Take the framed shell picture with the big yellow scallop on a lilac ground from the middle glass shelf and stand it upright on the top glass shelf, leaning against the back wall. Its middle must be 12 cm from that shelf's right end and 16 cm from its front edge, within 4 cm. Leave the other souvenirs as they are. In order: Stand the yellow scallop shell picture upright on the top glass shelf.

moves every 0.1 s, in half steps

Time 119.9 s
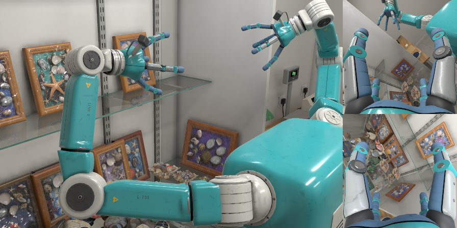C519 R569553567417553518522502598126t500427623i572500623m500572623r428500623e646569603 L494552497578515561561502421126t500573623i573500623m500427623r427500623e454610436

R501498498t500501500i499500500m500499500r501500500 L501498498
R491510499501502498500t500509500i491500500m500491500r509500500
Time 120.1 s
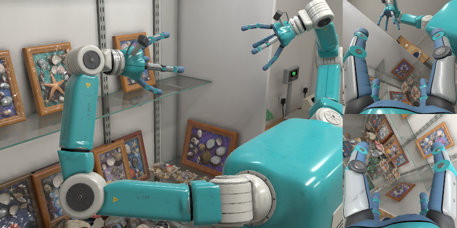C519 R569553567417553518522502597126t500428623i571500623m500571623r429500623e646569603 L494552497578515561561502421126t500573623i573500623m500427623r427500623e454610436

R474528500503502495500t500512500i488500500m500488500r512500500
R457548501507504493500t500511500i489500500m500489500r511500500
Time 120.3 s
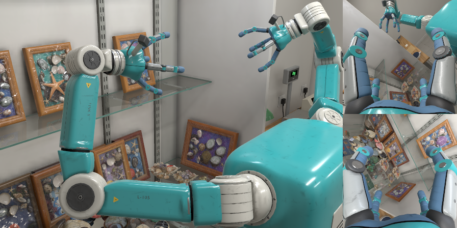C519 R565557567418554520523500597112t500437624i562500624m500562624r438500624e645569604 L495552497578515561561502421126t500573623i573500623m500427623r427500623e454610436

R448560503509504489500t500508499i490500499m500490499r510500499 L500498500
R441568503511504486500t500506500i489500500m500490500r510500500
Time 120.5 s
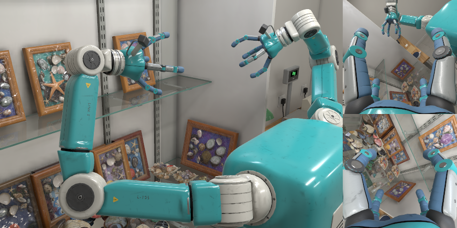C519 R559565568421557523525495597101t500442623i557500623m500557623r443500623e641569605 L494552497578515561561502421126t500573623i573500623m500427623r427500623e454610436

R435574502514504485500t500505500i489500500m500489500r511500500
R432578503514504485500t500505500i488500500m500488500r512500500
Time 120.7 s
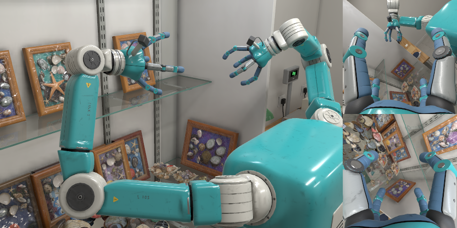C519 R552573568425560527526488596092t500445623i550500623m500551623r449500623e634568606 L494552497578515561561502421126t500573623i573500623m500427623r427500623e454610436

R431578504514502485500t500507500i496500500m500496500r504500500
R432576503514502485500t500508500i496500500m500496500r504500500e427500504
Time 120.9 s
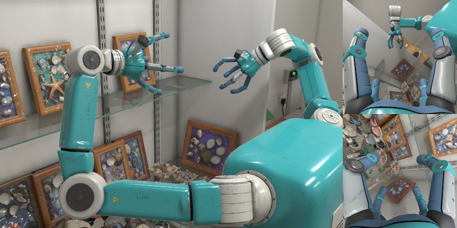C519 R544582569429563531526482595084t500449623i546500623m500547623r453500623e626569607 L494552497578515561561502421126t500573623i573500623m500427623r427500623e454610436

R434576504512504484500t500508500i497500500m500497500r503500500e423502499
R434576504513502482500t500500501i492500499m500492499r508500499e418508499
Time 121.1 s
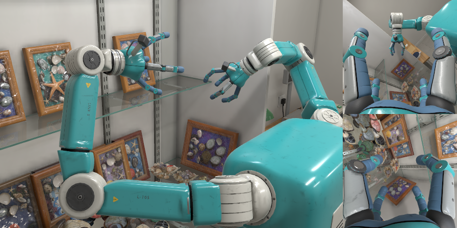C519 R537591569434566535526476594077t500454623i545500623m500545623r455500623e617569607 L494552497578515561561502421126t500573623i573500623m500427623r427500623e454610436

R432576503512502484500t500509499i479500496m500479496r521500496
R430574506513502487500t500500499i499500500m500499500r501500500
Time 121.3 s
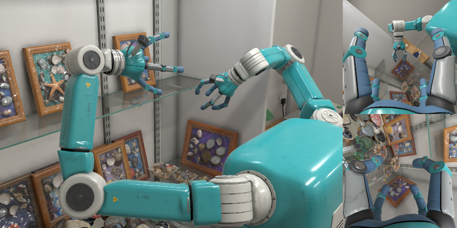C519 R529599570438568539525470592064t500457623i534500622m500534622r466500622e608570607 L494552497578515561561502421126t500573623i573500623m500427623r427500623e454610436

R429572508513500487500t500511498i492500499m500492499r508500499
R426568508514498490500t500499500i510500501m500510501r490500501
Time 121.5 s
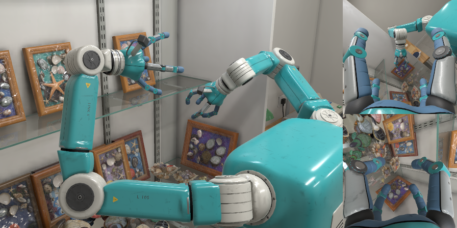C519 R521607571441569542523464591062t500460622i535500622m500535622r465500622e599573606 L494552497578515561561502421126t500573623i573500623m500427623r427500623e454610436

R423564511514498492500i508500501
R419560513513498494500m500508501r492500501
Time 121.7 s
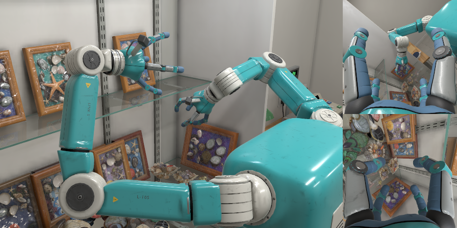C519 R513615573443569545521459589070t500458623i541500623m500541623r459500623e591576604 L494552497578515561561502421126t500573623i573500623m500427623r427500623e454610436

R418558515514496497500
R417552516514494500500
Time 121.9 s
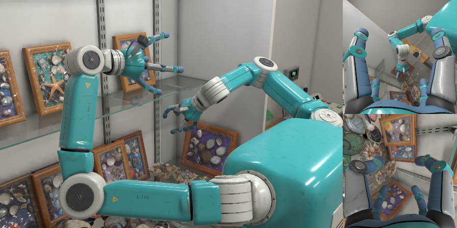C519 R506619574443568547520456587072t500457623i543500623m500543623r457500623e584580602 L494552497578515561561502421126t500573623i573500623m500427623r427500623e454610436

R413548519516494501500
R412546520515494502500
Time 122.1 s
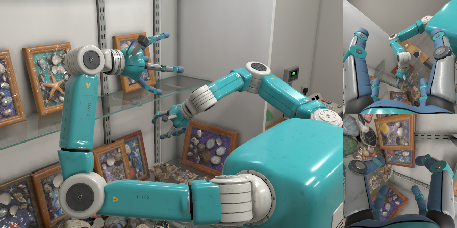C519 R494626577442564550517449584073t500457623i543500623m500543623r457500623e578584600 L494552497578515561561502421126t500573623i573500623m500427623r427500623e454610436

R411544522514492504500
R412542520513494506500
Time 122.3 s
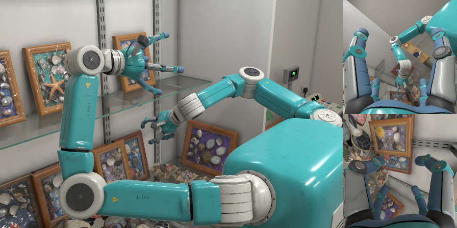C519 R483632580440561552516445582073t500457623i543500623m500543623r457500623e573589597 L494552497578515561561502421126t500573623i573500623m500427623r427500623e454610436

R414540521512496507500
R420538518509496508500
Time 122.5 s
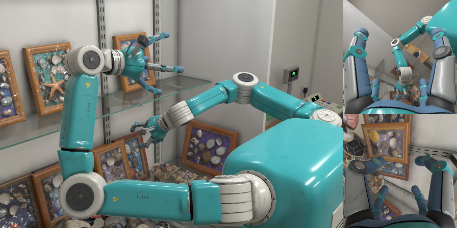C519 R474636582438557554516442580073t500457623i543500623m500543623r457500623e567593594 L494552497578515561561502421126t500573623i573500623m500427623r427500623e454610436

R428532517509496508500
R441526515507498507500
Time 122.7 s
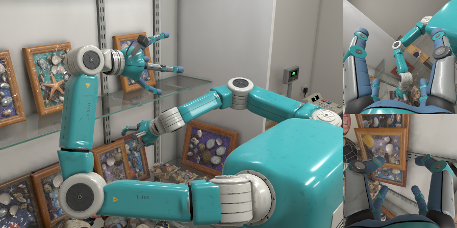C519 R468639583436554555517440579073t500457623i543500623m500543623r457500623e563597590 L494552497578515561561502421126t500573623i573500623m500427623r427500623e454610436

R453520511504500505500
R471512505502500504500
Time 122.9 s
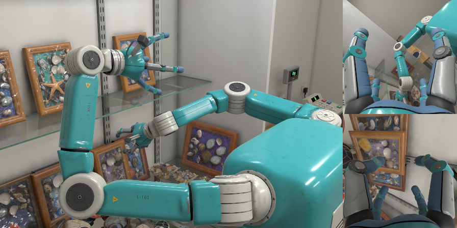C519 R461642585435552556518439577073t500457623i543500623m500543623r457500623e560600587 L494552497578515561561502421126t500573623i573500623m500427623r427500623e454610436

hold
hold
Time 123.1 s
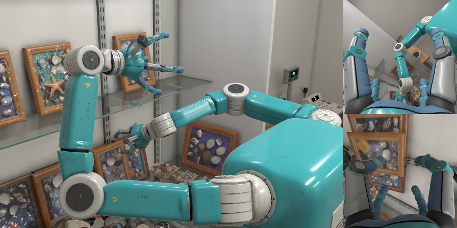C519 R461643585435552556518439577073t500457623i543500623m500543623r457500623e559601586 L494552497578515561561502421126t500573623i573500623m500427623r427500623e454610436

R503496499
hold
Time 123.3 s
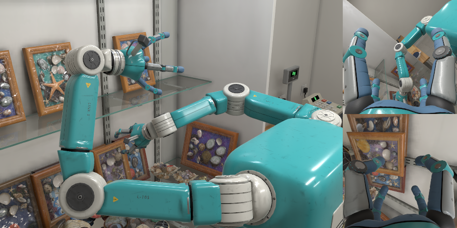C519 R461643585435551556518439577073t500457623i543500623m500543623r457500623e559601587 L494552497578515561561502421126t500573623i573500623m500427623r427500623e454610436

hold
hold
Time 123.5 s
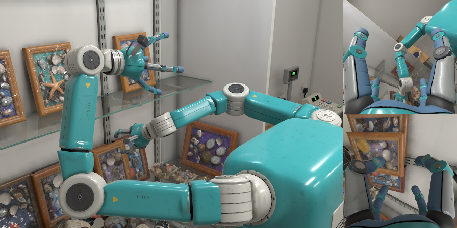C519 R461643585435552556518439577073t500457623i543500623m500543623r457500623e559601587 L494552497578515561561502421126t500573623i573500623m500427623r427500623e454610436

hold
R505494496
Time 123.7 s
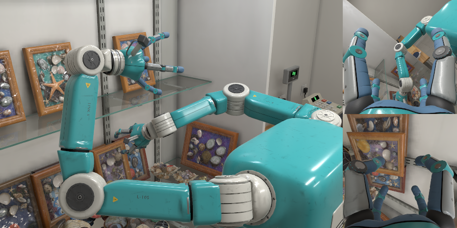C519 R461643585435552556518439577073t500457623i543500623m500543623r457500623e559601587 L494552497578515561561502421126t500573623i573500623m500427623r427500623e454610436

hold
hold
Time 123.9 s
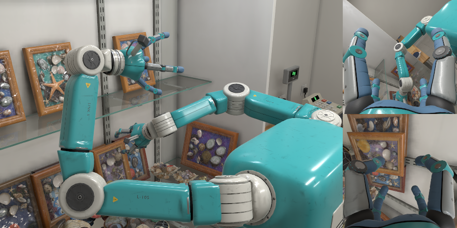C519 R461642585435552556518439577073t500457623i543500623m500543623r457500623e559601587 L494552497578515561561502421126t500573623i573500623m500427623r427500623e454610436

R501496498
hold
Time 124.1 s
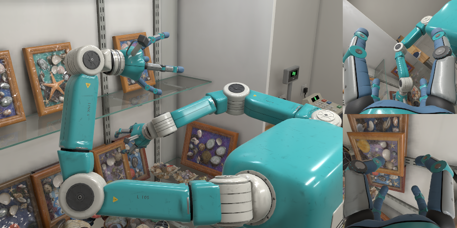C519 R461642585435552556518439577073t500457623i543500623m500543623r457500623e559601587 L494552497578515561561502421126t500573623i573500623m500427623r427500623e454610436

R499498502
R489508514500498500500
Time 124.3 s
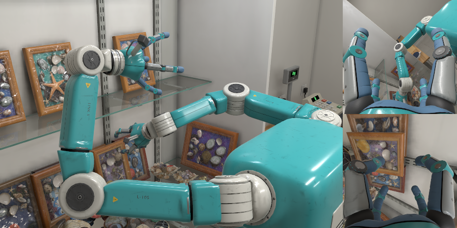C519 R461642585435552556518439577073t500457623i543500623m500543623r457500623e559601587 L494552497578515561561502421126t500573623i573500623m500427623r427500623e454610436

R478518528498496499500
R468526539497496498500
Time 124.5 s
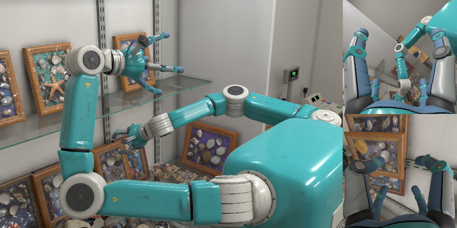C519 R457645589434553554516440578073t500457623i543500623m500543623r457500623e559603586 L494552497578515561561502421126t500573623i573500623m500427623r427500623e454610436

R465528544496494500500
R464530546497494501500
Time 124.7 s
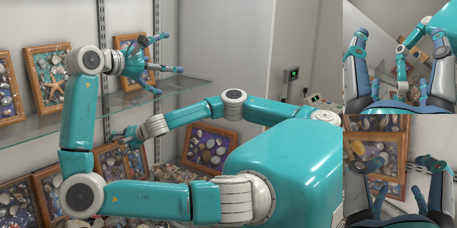C519 R453649594433554552515441580073t500457623i543500623m500543623r457500623e558606585 L494552497578515561561502421126t500573623i573500623m500427623r427500623e454610436

R464528543498494499500
R468524539497494498500
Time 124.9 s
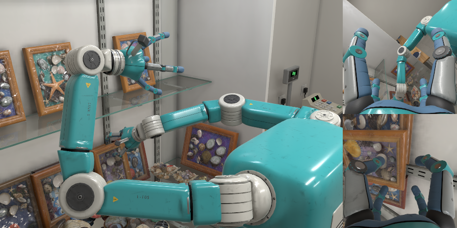C519 R449653599433555550512442580073t500457623i543500623m500543623r457500623e556610583 L494552497578515561561502421126t500573623i573500623m500427623r427500623e454610436

R473520532
R482520524498496499500
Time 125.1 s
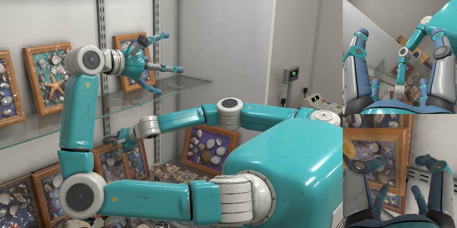C519 R446655603432556548511443581073t500457623i543500623m500543623r457500623e554613580 L494552497578515561561502421126t500573623i573500623m500427623r427500623e454610436

R489518514
R495518508
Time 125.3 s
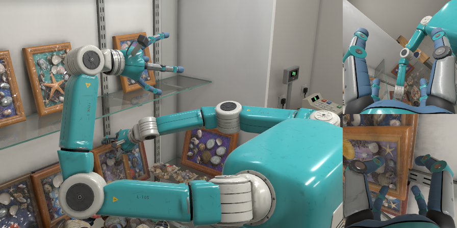C519 R445658604432556547510443581073t500457623i543500623m500543623r457500623e553615578 L494552497578515561561502421126t500573623i573500623m500427623r427500623e454610436

R499518502
R501518498
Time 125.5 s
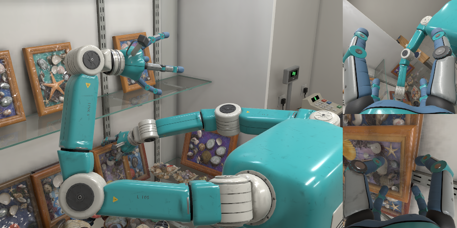C519 R445660604432556547510443581073t500457623i543500623m500543623r457500623e552617576 L494552497578515561561502421126t500573623i573500623m500427623r427500623e454610436

R504516498
R504508498
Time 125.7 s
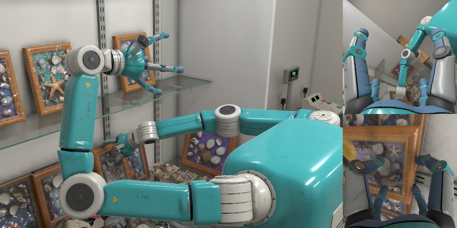C519 R445661604432556548510443581074t500457623i544500623m500544623r457500623e552618576 L494552497578515561561502421126t500573623i573500623m500427623r427500623e454610436

hold
hold
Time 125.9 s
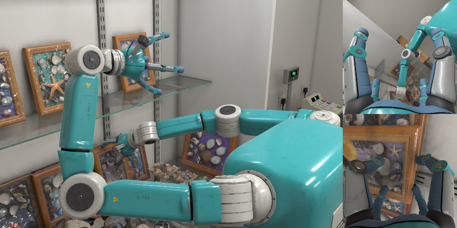C519 R445661604432555548510443581074t500457623i545500623m500545623r457500623e552618576 L494552497578515561561502421126t500573623i573500623m500427623r427500623e454610436

hold
R508500495i498500500m500498500
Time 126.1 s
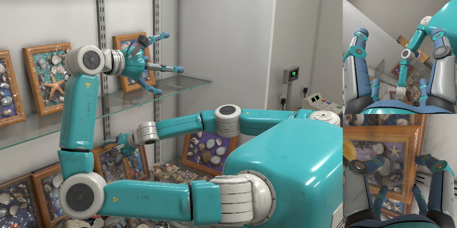C519 R445661604432555548510443581075t500457623i545500623m500545623r457500623e552618576 L494552497578515561561502421126t500573623i573500623m500427623r427500623e454610436

R513498491
R520496484499500497500
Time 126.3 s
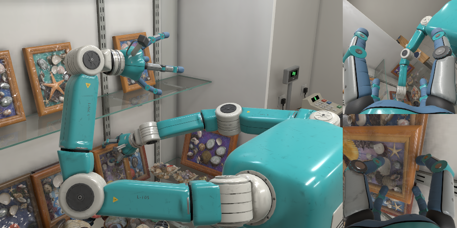C519 R446661603432555548510443581075t500457623i545500623m500545623r457500623e553617578 L494552497578515561561502421126t500573623i573500623m500427623r427500623e454610436

R527494479499500494500m500497500
R534494472497500493500i497500499
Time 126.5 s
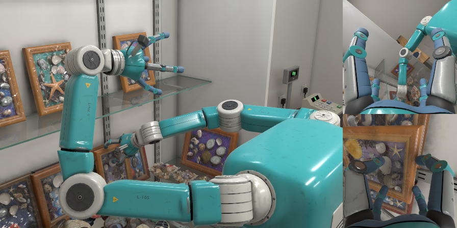C519 R449660601433557547509443581074t500457623i545500623m500544623r457500623e555615581 L494552497578515561561502421126t500573623i573500623m500427623r427500623e454610436

R539496468497500493500
R542498467496500491500
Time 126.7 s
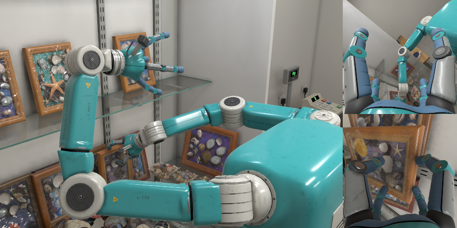C519 R453660597434559547507443582074t500457623i544500623m500544623r457500623e557613585 L494552497578515561561502421126t500573623i573500623m500427623r427500623e454610436

R543498465495500490500m500497500
R544500464496502491500
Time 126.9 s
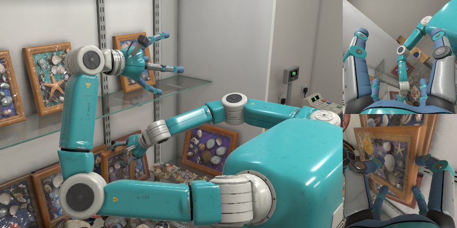C519 R456660594436561546506444583074t500457623i544500623m500545623r457500623e559611588 L494552497578514561561502421126t500573623i573500623m500427623r427500623e454610436

R545500462496504491500t500504500i499500500m500499500r504500500
R540490466495506492500t500505500i500500501r505500500
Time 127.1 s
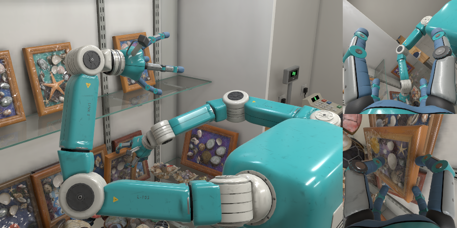C519 R462660589439564546505445583072t500459623i543500622m500544623r458500623e560609589 L494552497578515561561502421126t500573623i573500623m500427623r427500623e454610436

R530478474494506494500t500501500i499500501r501500500
R513476487494506494500t500507499i488500499m500488498r510500498
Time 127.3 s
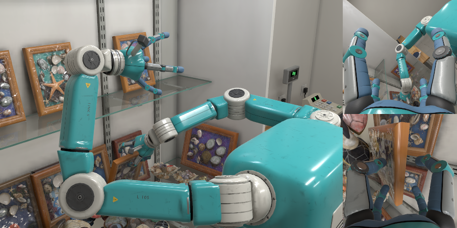C519 R465657587441566546506447584070t500460623i543500623m500544623r460500623e561607590 L494552497578514561561502421126t500573623i573500623m500427623r427500623e454610436

R501486494494506491500t500515496i475500494m500476494r522500494
R501502494490506486500t500513497i479500495m500479495r520500495
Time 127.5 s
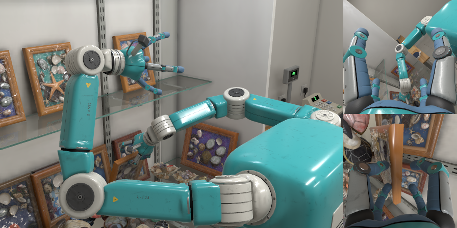C519 R465657587443568546506448585054t500466622i533500622m500534622r468500622e560606589 L494552497578515561561502421126t500573623i573500623m500427623r427500623e454610436

R506516494486504484500t500496501i505500501m500504501r494500501
R504524498483504482500m500512504r485500504
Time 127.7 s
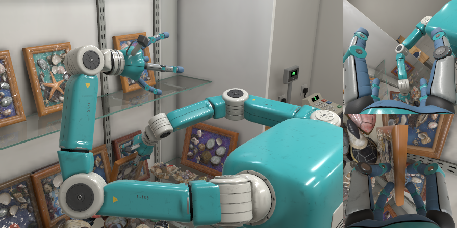C519 R465660586450576542504453588047t500468622i528500621m500529621r472500621e559606588 L494552497578514561561502421126t500573623i573500623m500427623r427500623e454610436

R498526503483504482500t500500503i502500504m500502504r492500504
R494524506486502484500t500510501i490500501m500490501r498500501
